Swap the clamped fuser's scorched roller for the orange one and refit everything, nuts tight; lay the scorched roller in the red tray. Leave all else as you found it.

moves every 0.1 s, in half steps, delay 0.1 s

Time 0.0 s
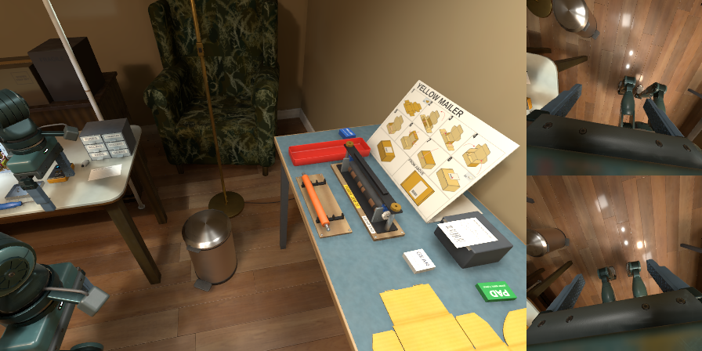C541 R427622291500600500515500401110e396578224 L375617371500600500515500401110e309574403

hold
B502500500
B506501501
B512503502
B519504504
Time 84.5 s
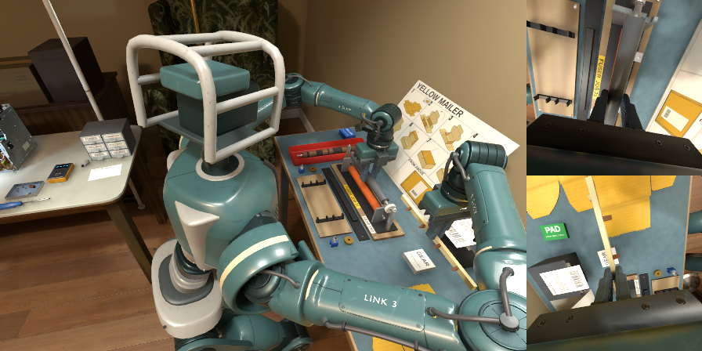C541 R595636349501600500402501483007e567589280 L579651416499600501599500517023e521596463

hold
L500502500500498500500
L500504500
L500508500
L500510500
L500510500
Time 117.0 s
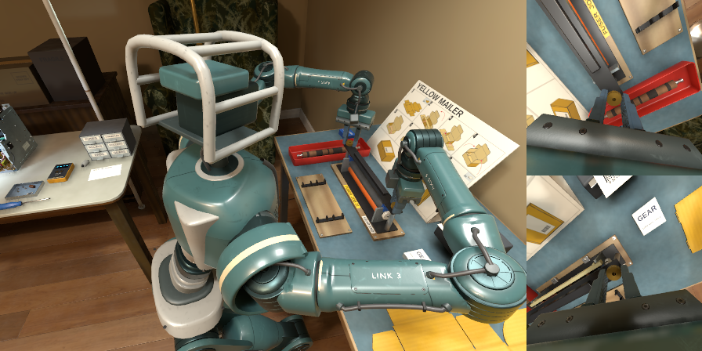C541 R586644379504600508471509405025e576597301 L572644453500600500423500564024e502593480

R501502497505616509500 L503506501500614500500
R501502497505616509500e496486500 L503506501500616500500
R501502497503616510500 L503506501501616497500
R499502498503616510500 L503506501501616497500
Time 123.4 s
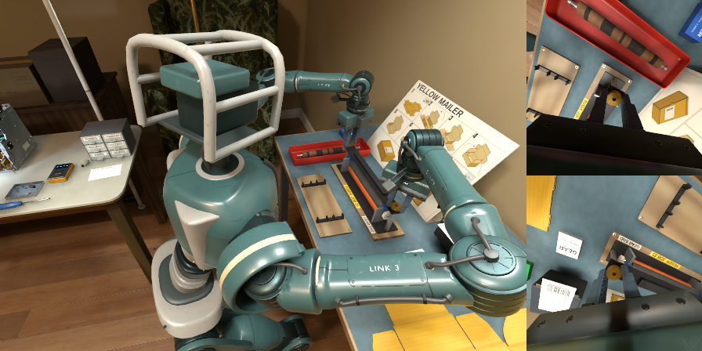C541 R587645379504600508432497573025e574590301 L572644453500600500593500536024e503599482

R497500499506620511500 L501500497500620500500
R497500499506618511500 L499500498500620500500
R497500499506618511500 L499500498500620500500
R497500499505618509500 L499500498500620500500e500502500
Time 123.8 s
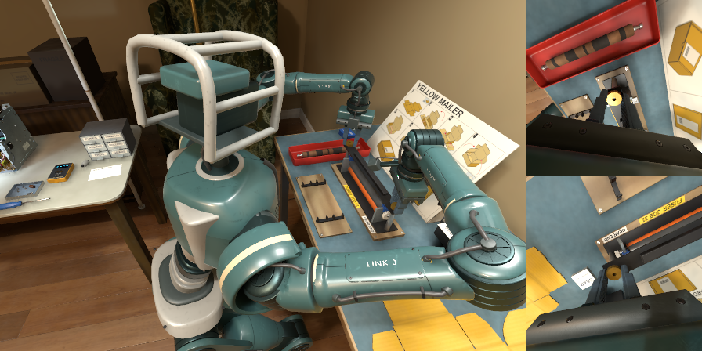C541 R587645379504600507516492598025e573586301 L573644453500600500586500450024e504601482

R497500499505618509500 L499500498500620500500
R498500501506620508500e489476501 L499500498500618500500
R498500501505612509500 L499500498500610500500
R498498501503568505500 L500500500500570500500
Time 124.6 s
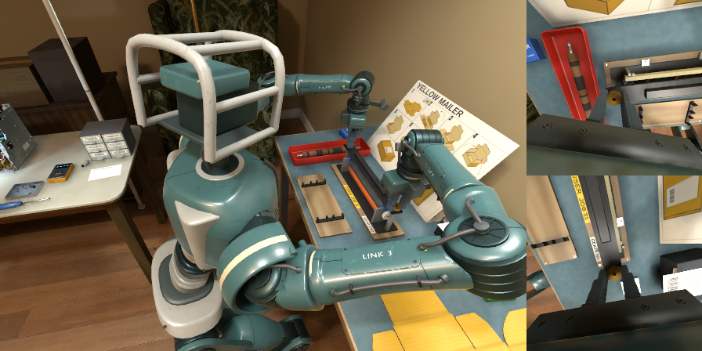C541 R587645379504600507598495519025e570580302 L573644453500600500483500401024e504602482

R498498501496398493508 L498500501500400500509
R500500500497382490500e508518494 L500500500500382500500
R502502499495382491500 L500500500500380500500
R500500500495382491500 L500500500500380500500e496488500
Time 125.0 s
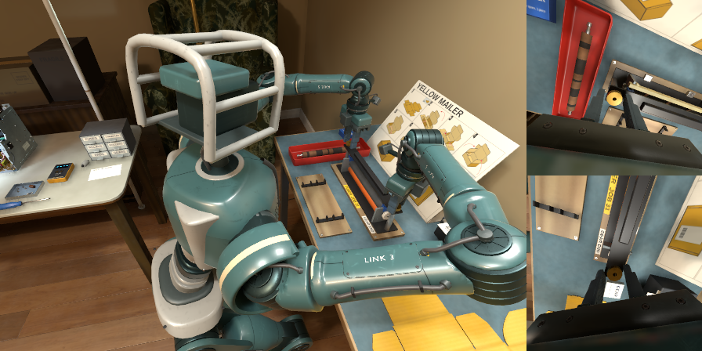C541 R586645379504600508570491571033e571583301 L572644453500600500541500409033e504602482

R500500500495382491500 L500500500498380501500
R499500498495380491500 L500500500498380501500
R502500499495380491500 L500500500500382500500
R500500500495382491500e504514500 L500500500500382500500
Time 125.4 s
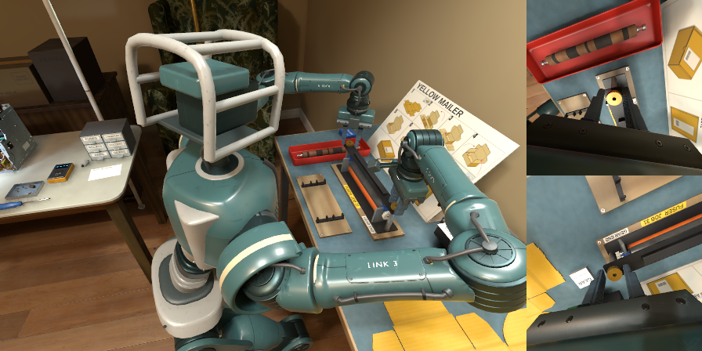C541 R586645379504600508487493599033e573588300 L572644453500600500597500476033e503600482

R500500500495382491500 L500500500500380500500e496486497
R500500500495382491500 L500500500500380500500
R500500500495382491500 L502498499500382500500
R500500500495380491500e504512500 L500500500498382501500
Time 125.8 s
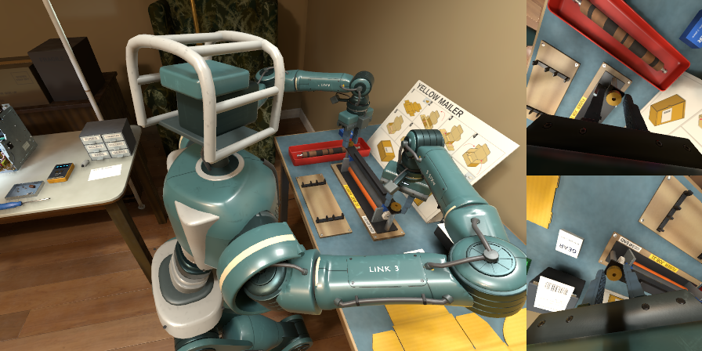C541 R586645379504600508409500542033e575592300 L572644453500600500572500570033e503597481

R500500500495380491500 L500500500500380500500
R500500500495382491500 L500500500500380500500
R500500500495382491500 L499500498500382500500
R500502500495382491500e502510499 L500500500498382501500e496484497
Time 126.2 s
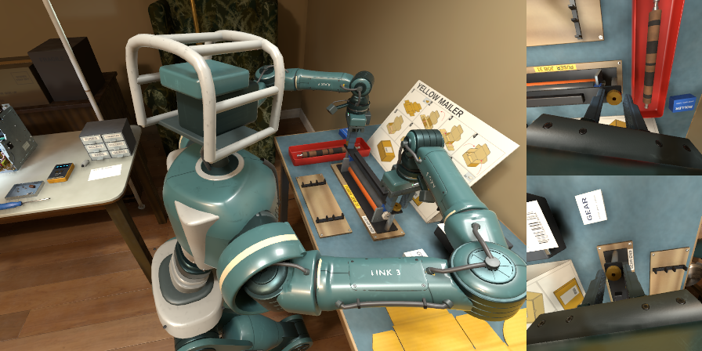C541 R586645379504600508406507465033e576594300 L573644453500600500501500600033e503596481

R500500500495382491500 L500500500498380501500
R500500500495382491500 L500500500500380500500
R500500500495382491500 L500500500500382500500
R500500500495380491500e502506499 L500500500500382500500
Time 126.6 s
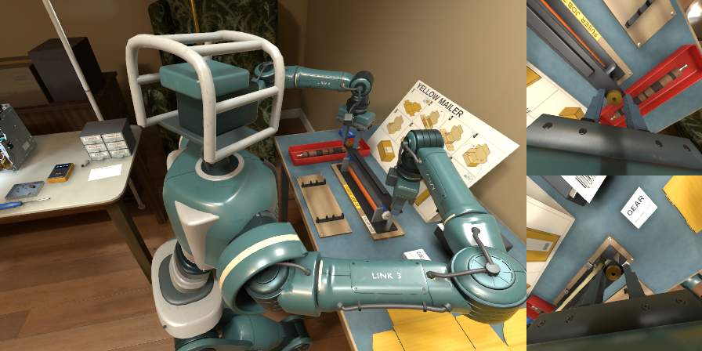C541 R586645379504600508480509402033e577598301 L572644453500600500416500554033e502593480

R500500500495380491500 L500500500498380501500
R500500500495382491500 L500500500498380501500
R502502499496398493487 L500500500500398500487
R500500500499480498500 L500500500500482500500
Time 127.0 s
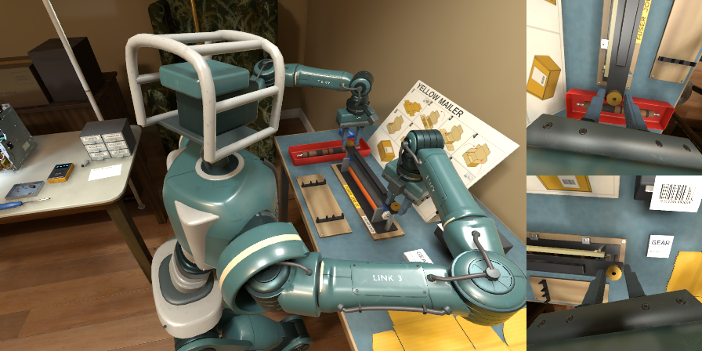C541 R586645379504600508555505417033e577600301 L572644453500600500402500478033e502591480

R500500500503570505500e498488501 L500500500500570500500e502502499
R500498500505612509500 L500500500500610500500
R500498500505618509500 L500500500502618499500
R500498500505620509500 L500500500502620499495
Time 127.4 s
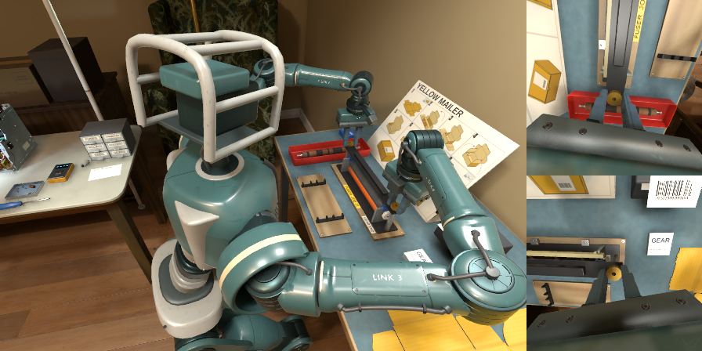C541 R586645379504600508519507402025e577598301 L572644453500600500402500517025e502592480

R500500500506620511500e496486497 L500500500502620499500
R502500499507618510500 L500500500500620500500
R501500497506618508500 L500500500500620500500
R501500497505620509500 L500500500502618499500
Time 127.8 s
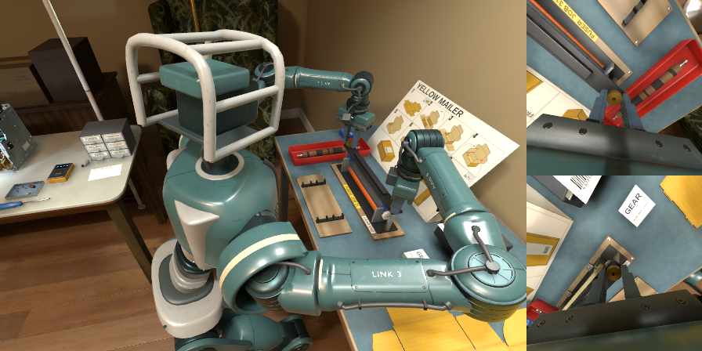C541 R586645379503600508444508417025e576596301 L572644453500600500443500582025e502594481

R501500497505620509500e495484498 L500500500502618499500e501506502
R499500498505618509500 L500500500500620500500
R499500498502618508500 L500500500500620500500
R499500498503620510500 L502500499500618500500
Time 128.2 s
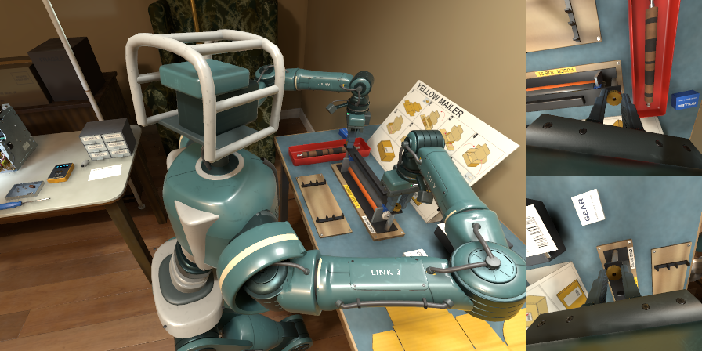C541 R586645379504600508400504504025e575593300 L572644453500600500540500592025e503597481

R499500498505620509500e493482499 L502500499499618498500
R499500498506618511500 L502500499499620498500e501508502
R499500498506618511500 L500500500501620497500
R499500498506618511500 L500500500502620499500
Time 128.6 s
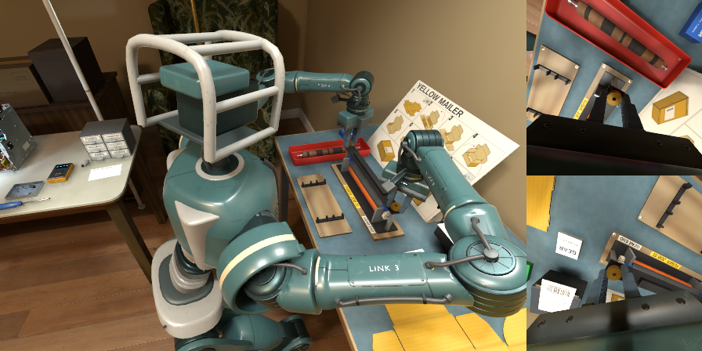C541 R587645379505600508432497574025e574590300 L572644453500600500593500537025e503599482

R497500499506618511500 L500500500502620499500
R497498499506620511500 L500500500500618500500e500504500
R497498499505620509500e490478503 L500500500500618500500
R497498499505618509500 L500500500500620500500
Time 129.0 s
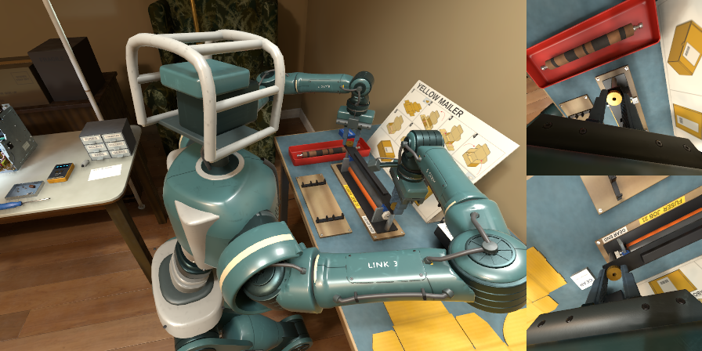C541 R587645379504600508516492598025e573587301 L572644453500600500586500450025e503601482

R497498499506618511500 L500502500502620499500
R498498501506618511500 L500502500502618499500
R498498501505610509500e488476504 L500502500500610500500
R500498500503570505500 L500500500500570500500
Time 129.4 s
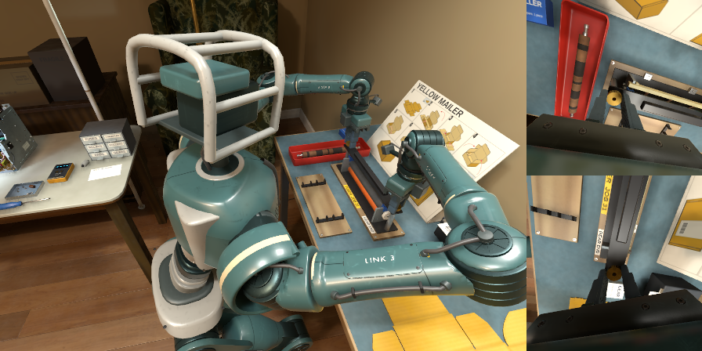C541 R587645379504600508587493549025e571583301 L573644453500600500515500401025e504602482

L500500500500526500500
R500498500500504500500
hold
hold
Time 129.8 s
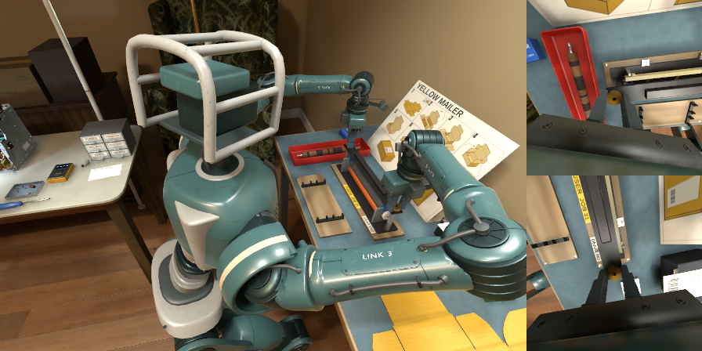C541 R586645379504600508598495520025e570581302 L573644453500600500483500401025e504603482

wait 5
R498496501498450496510 L500500500500450500510
R498496501496400493508 L500500500500400500508e497488499
R499500498495382491500 L500500500500382500500
R501502497497382490500 L500500500498380501500
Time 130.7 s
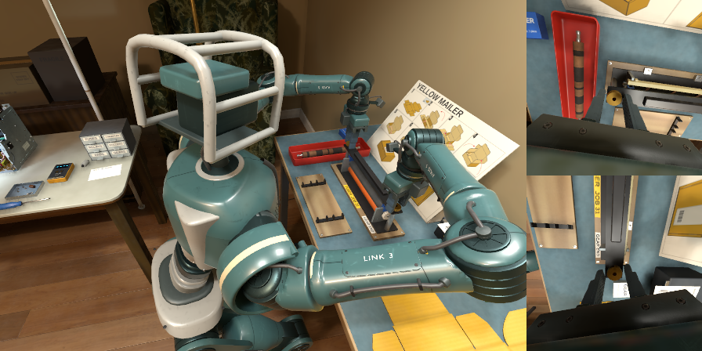C541 R586644379504600508578492563033e572584301 L573644453500600500531500405033e504601482

R500502500495382491500 L500502500498380501500
R500502500495382491500e506514499 L500500500500380500500
R500500500495380491500 L500500500500382500500
R500500500495380491500 L500500500500382500500
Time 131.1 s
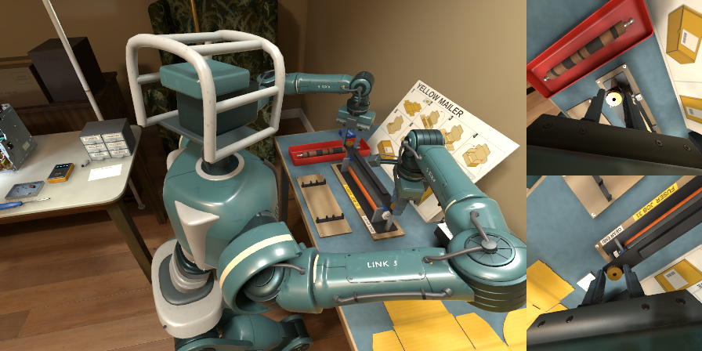C541 R586645379504600508499492600033e573588300 L573645453500600500594500465033e504600482

R500500500495382491500 L500500500498380501500e496490500
R500500500497382490500 L500500500498380501500
R500500500497382490500e504512498 L500498500500382500500
R500502500495382491500 L500500500500382500500
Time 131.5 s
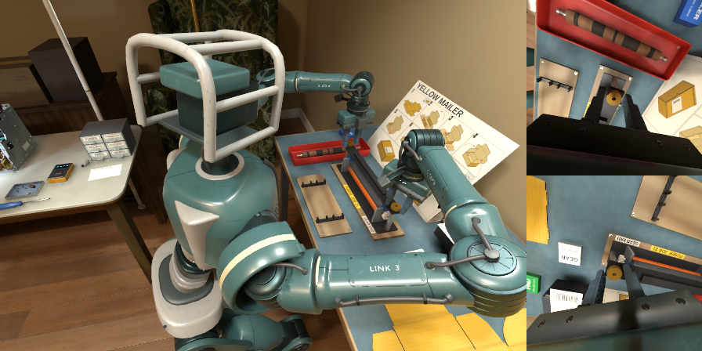C541 R586644379504600508428497570033e575591300 L572645453500600500591500542033e503599482

R500500500495382491500 L499500498500382500500e496486497
R500500500495380491500 L500500500500380500500
R500500500495380491500e504510503 L500498500500380500500
R500500500495382491500 L500500500498380501500
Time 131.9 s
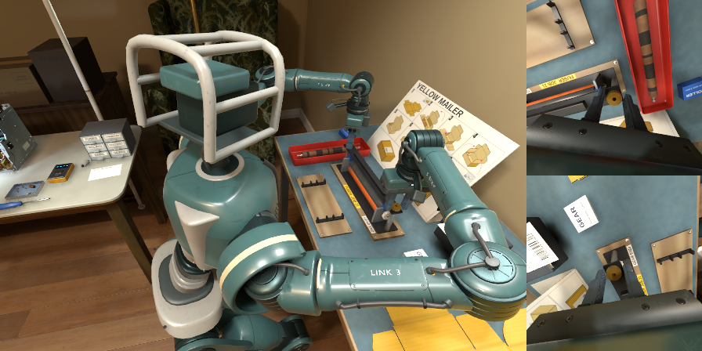C541 R586645379504600508401505487033e576594300 L572645453500600500524500597033e503596481

R500500500495382491500 L500500500498382501500
R500500500495382491500 L500500500500382500500
R500500500495382491500e503508501 L500500500500382500500
R500500500495380491500 L500500500498380501500
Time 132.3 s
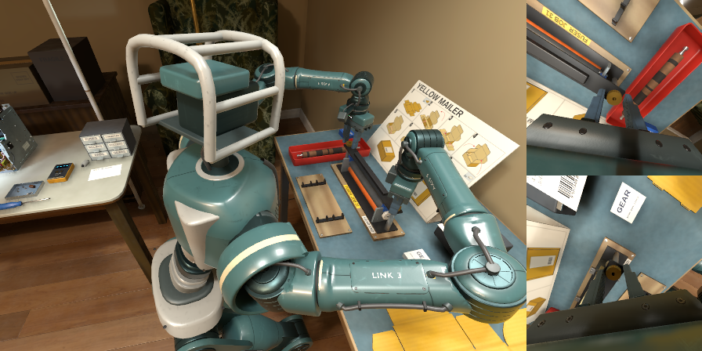C541 R586645379504600508448509415033e576597301 L572645453500600500439500579033e502595481

R500500500495380491500 L500500500498380501500e499482494
R500500500495382491500 L500500500500380500500
R502500499495382491500e502508499 L501498497500382500500
R500500500496398493487 L500500500498398501487
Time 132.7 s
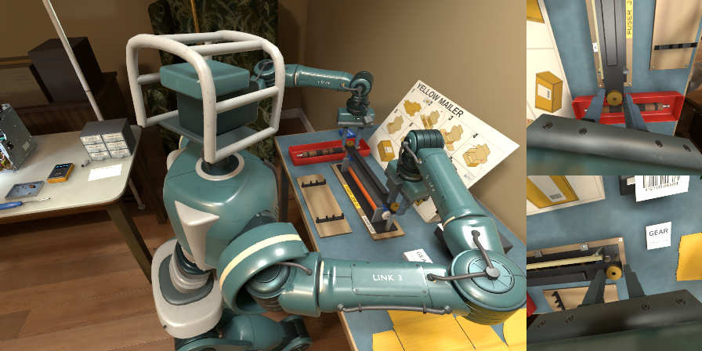C541 R586645379504600508545505411033e577600301 L572645453501600500401501489033e502590480

R500502500499480498500 L500502500498480501500
R500502500503570505500 L500500500500570500500
R500500500505612509500 L500500500502612499500
R500500500505618509500e496486497 L500500500502618499500
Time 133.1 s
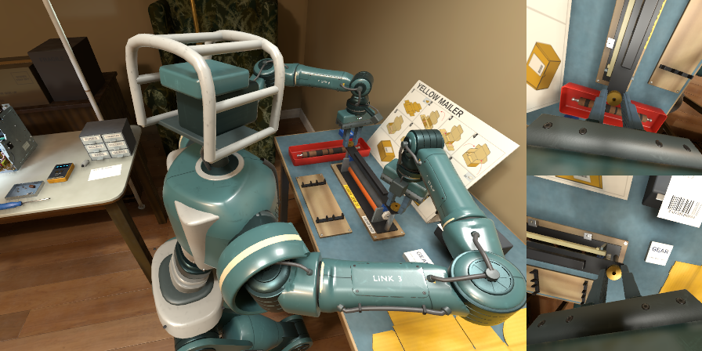C541 R586645379504600508550505414025e577600301 L572645453500600500401500484025e502591480

R500500500505618509500 L501500502502620499500
R500500500506620511500 L501500502502620499500
R502500499507620510500e495486496 L501500502502618499500e501506502
R502500499506620508500 L501500502500618500500
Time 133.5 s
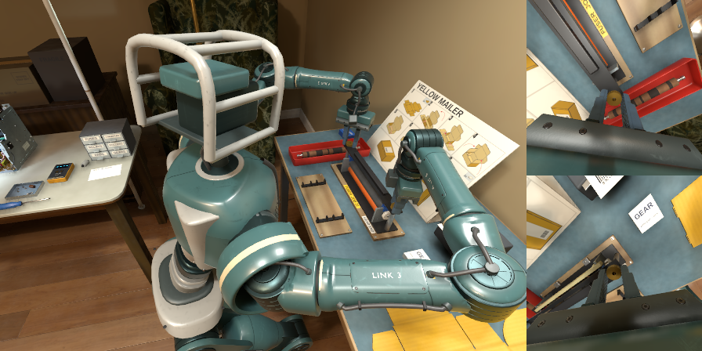C541 R586645379504600507464508407025e577597301 L572645453500600500426500568025e502594481

R501500497505618509500 L503500501500620500500
R501500497505618509500 L502500499501620497500
R499500498505620509500 L502500499501620497500
R499500498505620509500e493480499 L502500499499620498500
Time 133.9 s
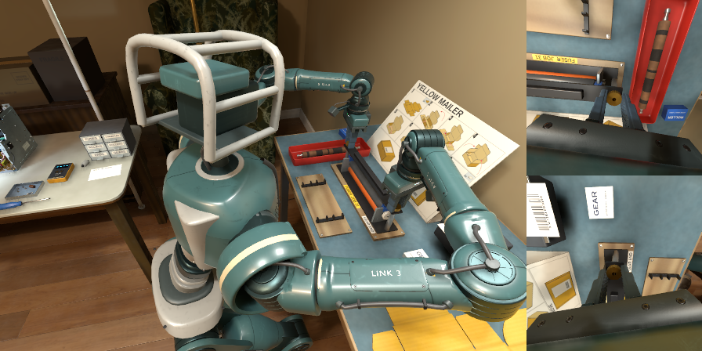C541 R586645379504600508405506471025e576595300 L572645453500600500507500600025e503596481

R499500498503618510500 L502500499500620500500e500504500
R499500498503618510500 L502500499502618499500
R499500498505618509500 L502500499501618497500
R499500498506620511500 L502500499499620498500
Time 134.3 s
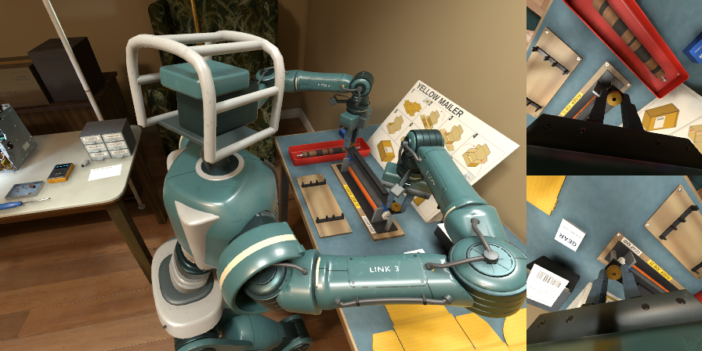C541 R587645379504600508418499557025e575591301 L572645453500600500582500557025e503598481

R497500499506620511500 L502500499500620500500
R497500499506618511500e493480499 L500500500502620499500
R497500499506618511500 L499500498500618500500
R497498499506620511500 L499500498500618500500
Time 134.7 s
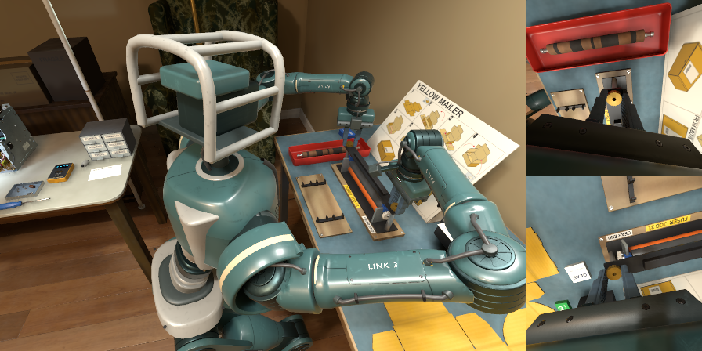C541 R587645379504600507504492600025e573587301 L572645453500600500592500460025e504601482

R497498499505618509500 L499500498500620500500e500502500
R498498501506618508500 L499500498500620500500
R498498501506620508500e489476501 L499500498500620500500
R498498501505610509500 L500500500500612500500
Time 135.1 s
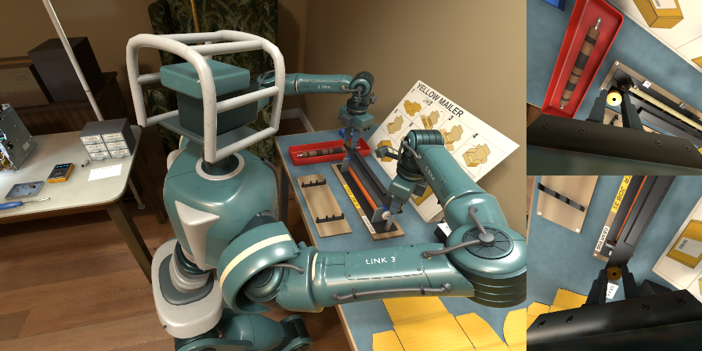C541 R587645379504600508581492558025e571583301 L573645453500600500526500403025e504602482

R498498501503568505500 L500500500500570500500
R498498501501524502500
hold
L500500500500500500500
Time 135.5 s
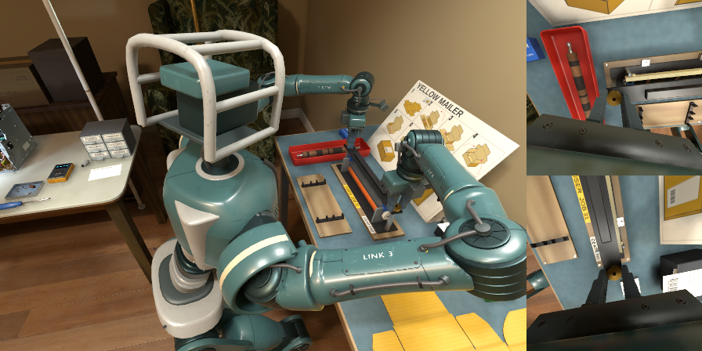C541 R586645379504600507598494520025e570581302 L573645453500600500484500401025e504603482

R498498501502492499510 L500500500500492500510
R498498501498450496508 L500500500500450500508
R500500500496404493500 L500500500500406500500
R502502499496384493500 L500500500500386500500
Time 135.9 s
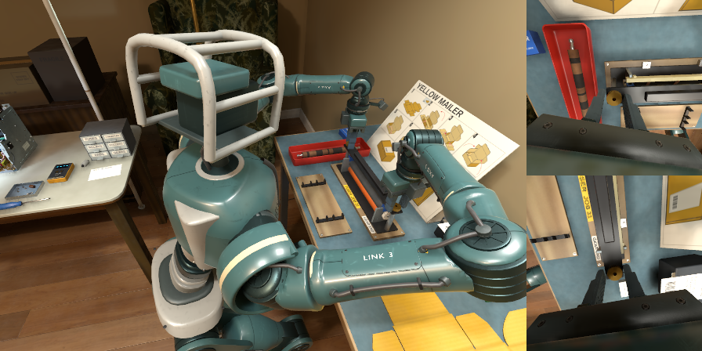C541 R586645379504600508593493535033e571582302 L573645453500600500500500400033e504603482

R501502497495382491500e507516496 L498500501500382500500e496488500
R500500500495382491500 L498500501500380500500
R500500500495382491500 L500500500498380501500
R502500499495382491500 L502500499498380501500
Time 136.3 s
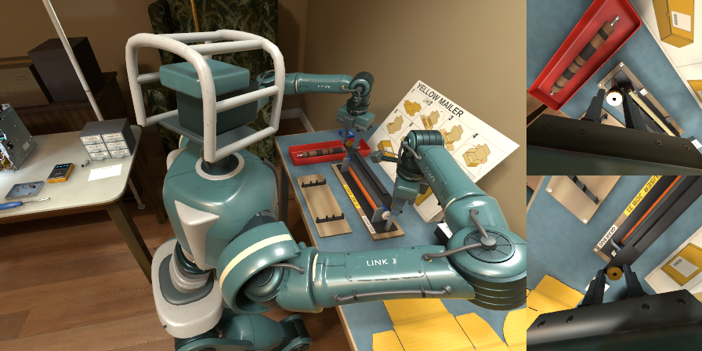C541 R586645379504600508532492594033e573586301 L572645453500600500577500436033e503601482

R500500500495380491500 L500500500500380500500
R498500501497380490500e504512498 L500500500500382500500e496488500
R500500500495382491500 L500500500500382500500
R500500500495382491500 L500498500500380500500
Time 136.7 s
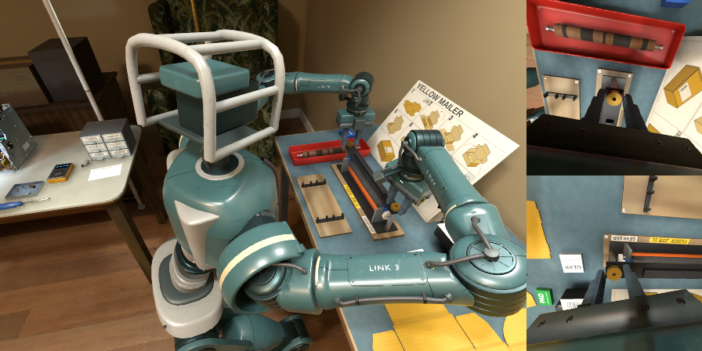C541 R586645379504600508436496577033e574591300 L572645453500600500595500531033e503599482

R500500500495382491500 L500500500500380500500
R500500500495382491500e504512498 L500500500498382501500
R500500500495382491500 L499500498498382501500
R500500500495380491500 L500500500500380500500e496484497
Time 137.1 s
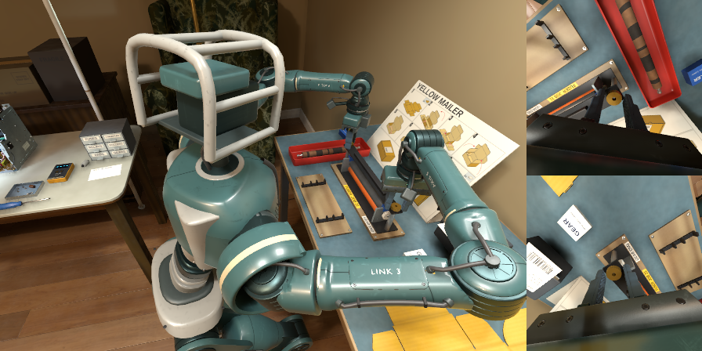C541 R586645379504600508401503510033e575593300 L572645453500600500545500589033e503598481

R500500500495380491500 L500500500500380500500
R500500500495382491500 L500498500500382500500
R500500500495382491500e502508499 L500500500500382500500
R500500500495382491500 L502500499500380500500
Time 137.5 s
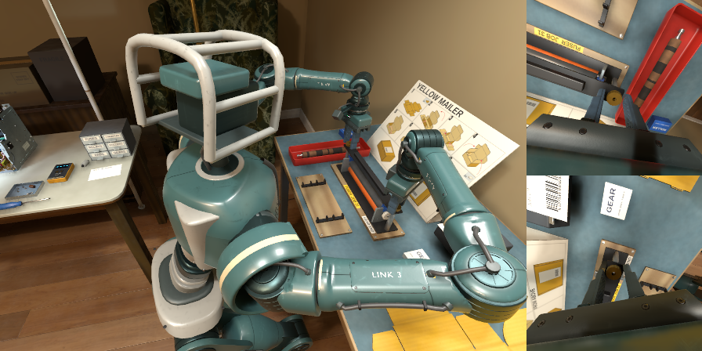C541 R586645379504600508431508428033e576597301 L572645453500600500458500591033e502595481

R500500500495382491500 L500500500498380501500
R500502500495382491500 L500500500498382501500e500486496
R502500499495380491500 L500500500498382501500
R502500499495380491500e501506497 L500500500500380500500
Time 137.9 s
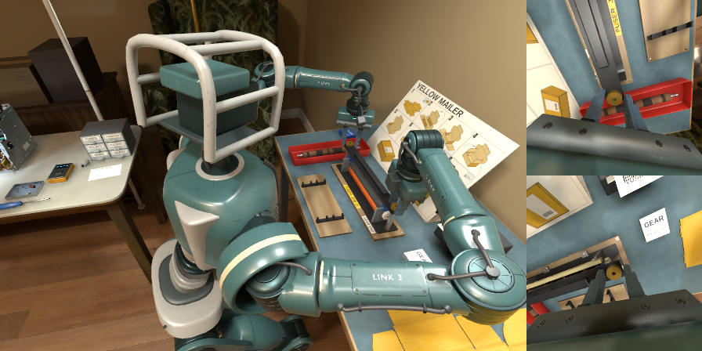C541 R586645379504600508513507401033e577599301 L572645453500600500403500523033e502593480

R500500500496398493482 L500500500500396500482
R498500501499478498500 L500498500500478500500
R500500500503564505500 L500500500500566500500
R500500500504604507500 L500502500500606500500e501506502
